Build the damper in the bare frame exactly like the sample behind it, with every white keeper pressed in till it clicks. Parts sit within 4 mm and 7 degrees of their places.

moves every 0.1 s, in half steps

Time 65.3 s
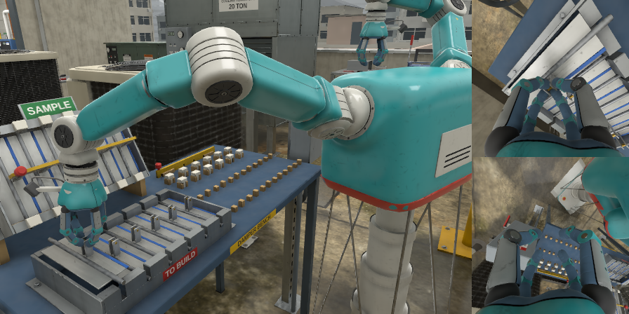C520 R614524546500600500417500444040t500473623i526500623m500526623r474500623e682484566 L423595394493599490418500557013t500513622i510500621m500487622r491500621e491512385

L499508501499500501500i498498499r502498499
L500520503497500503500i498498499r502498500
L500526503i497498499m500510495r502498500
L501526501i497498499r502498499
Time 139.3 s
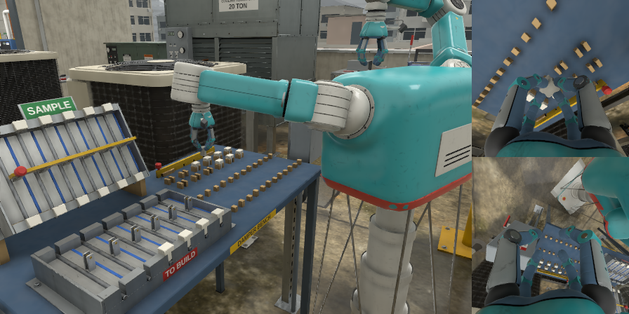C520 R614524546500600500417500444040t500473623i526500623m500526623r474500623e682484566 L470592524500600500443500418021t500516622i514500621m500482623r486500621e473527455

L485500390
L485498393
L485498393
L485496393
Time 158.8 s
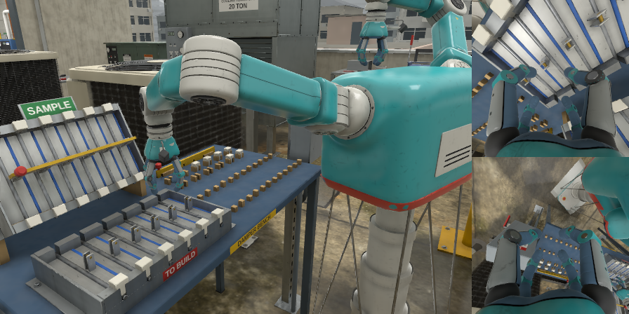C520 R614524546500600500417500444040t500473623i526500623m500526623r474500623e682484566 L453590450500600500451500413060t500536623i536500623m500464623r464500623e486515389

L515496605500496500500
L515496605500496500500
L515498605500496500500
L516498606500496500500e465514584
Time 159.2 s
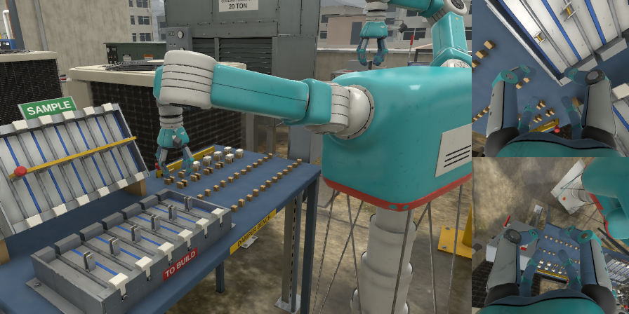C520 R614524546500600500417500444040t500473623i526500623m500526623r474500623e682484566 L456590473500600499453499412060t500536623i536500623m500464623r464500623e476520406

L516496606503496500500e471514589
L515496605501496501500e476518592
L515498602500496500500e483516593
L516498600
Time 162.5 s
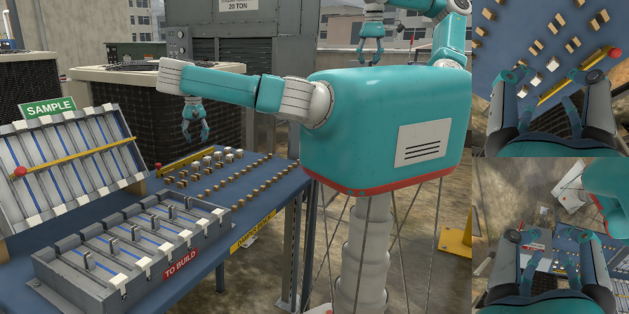C520 R618523559500600500409500458040t500473623i526500623m500526623r474500623e688484568 L461590552500600500443500418060t500536623i536500623m500464623r464500623e459526480

L496522501 B500500500
L493546501
L494566500
L496578501
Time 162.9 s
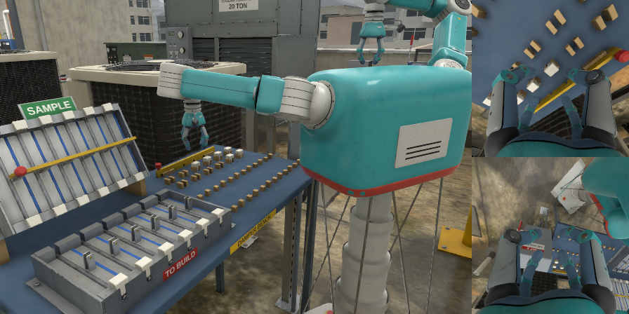C520 R618523559500600500409500458040t500473623i526500623m500526623r474500623e688484567 L460599552500600500443500418060t500536623i536500623m500464623r464500623e459530481

L499570501
L500546497
L501520496501500501500
L501504499
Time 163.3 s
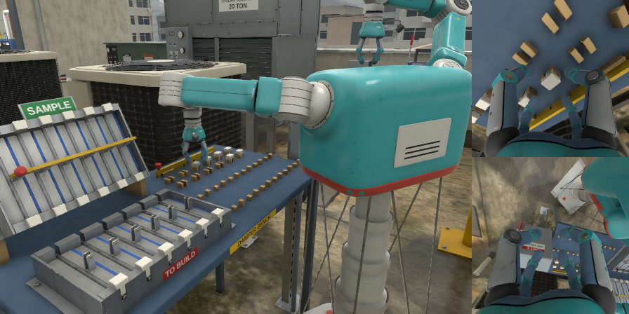C520 R617524559500600500409500458040t500473623i526500623m500526623r474500623e688484568 L460611552500600500443500418060t500536623i536500623m500464623r464500623e459535483

hold
hold
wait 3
L500496500
hold
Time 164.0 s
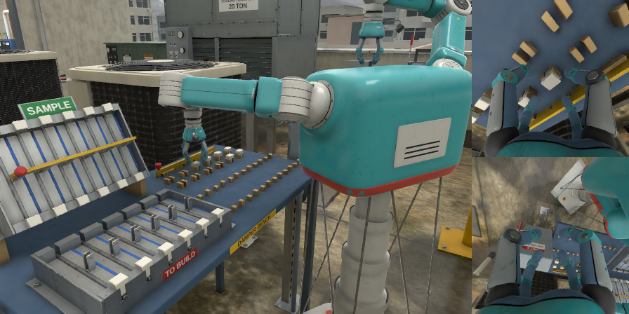C520 R617524559500600500409500458040t500473623i526500623m500526623r474500623e688484568 L460611552500600500443500418060t500536623i536500623m500464623r464500623e459535483

L501496499
L501496499
hold
L500504497t500492500i492500500m500508500r508500500
L499518496t500488500i488500500m500512500r511500500
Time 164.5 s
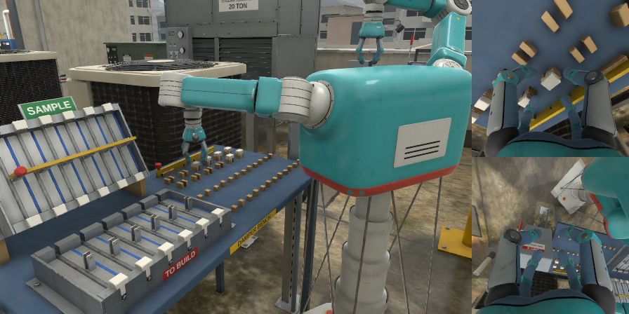C520 R617524559500600500409500458040t500473623i526500623m500526623r474500623e688484568 L460611552500600500443500418057t500535623i535500623m500465623r465500623e459536483

L500520494t500488500i488500500m500512500r511500500
Lt500488500i488500500m500512500r511500500
L501500499t500488500i488500500m500512500r511500500
Lt500490500i488500500m500512500r512500500
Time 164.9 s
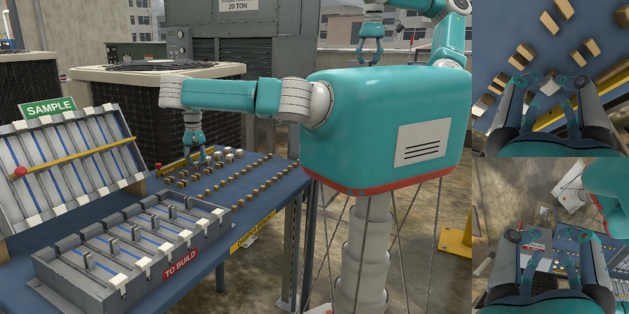C520 R617524559500600500409500458040t500473623i526500623m500526623r474500623e688484568 L460614552500600500443500418025t500518624i519500624m500480624r480500623e459537483

Lt500497500i494500500m500503500r505500500
Lt500501499i495500499m500500499r505500500
Lt500489494i487500493m500516492r511500494
Lt500474484i468500477m500535476r531500478
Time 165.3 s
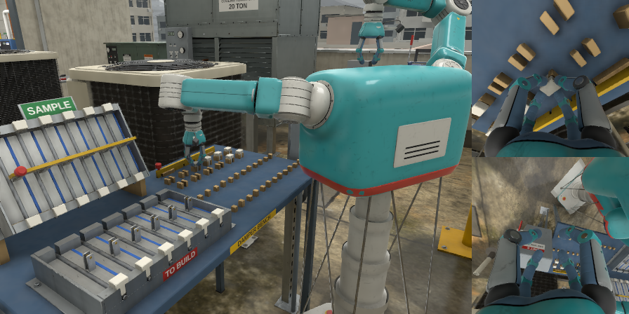C520 R617524559500600500409500458040t500473623i526500623m500526623r474500623e688484568 L460614552500600500443500418023t500517623i515500623m500481624r484500623e459537483

L499484499t500464472i457500457m500546456r542500458
L500458497t500462466i456500448m500548447r544500450
L501430496i456500448
L500410489
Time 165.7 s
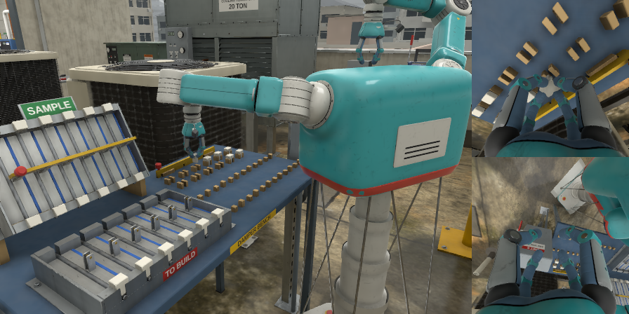C520 R617524559500600500409500458040t500473623i526500623m500526623r474500623e688484568 L460606551500600500443500418021t500516622i514500622m500482623r486500622e458533481

L498410465t500463467
L495430431
L493458405
L491482393
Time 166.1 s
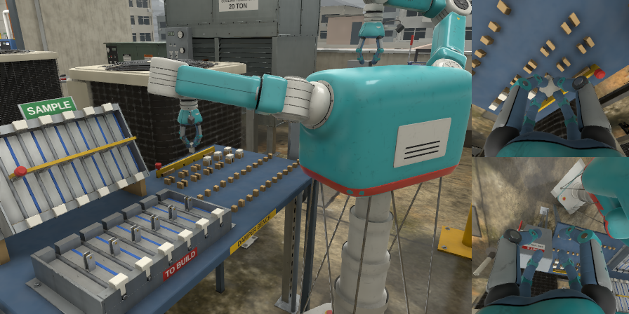C520 R617524559500600500409500458040t500473623i526500623m500526623r474500623e688484568 L459591535500600500443500418021t500516622i514500622m500482623r486500622e456525467

L491496390
L491498390
L488498390
L487498388
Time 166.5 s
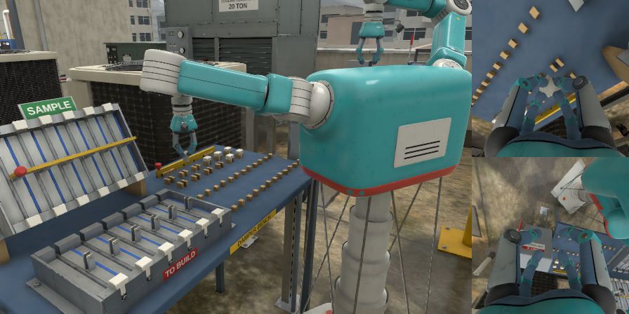C520 R617524559500600500409500458040t500473623i526500623m500526623r474500623e688484568 L457591514500600500443500418021t500516622i514500622m500482623r486500622e458520443

L483498390
L478498391
L473498394
L464498397e546480428
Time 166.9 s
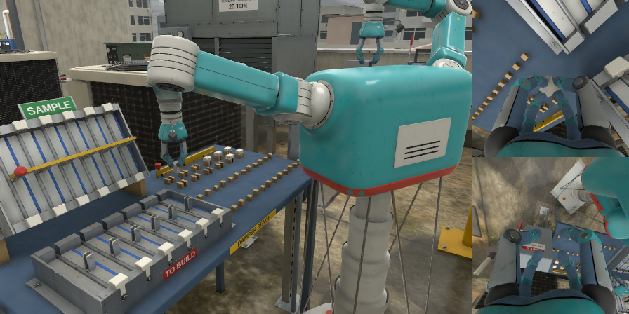C520 R617524559500600500409500458040t500473623i526500623m500526623r474500623e688484568 L451591487500600500443500418021t500516622i514500622m500482623r486500622e468514423

L457500401e544486439
L453504408e538488453
L460516429499500501500e524492473
L476528462
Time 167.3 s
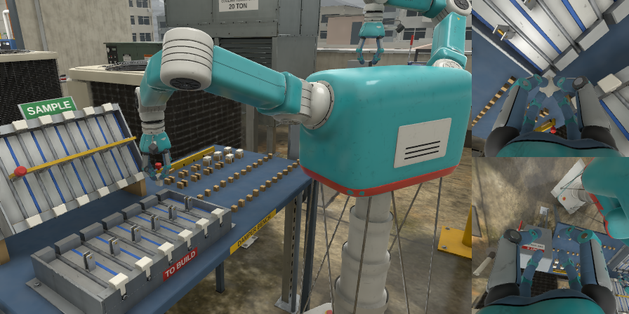C520 R617524559500600500409500458040t500473623i526500623m500526623r474500623e688484568 L442594470500600500443500418021t500516622i514500622m500482623r486500622e476511413

L490526484
L497512494
hold
hold
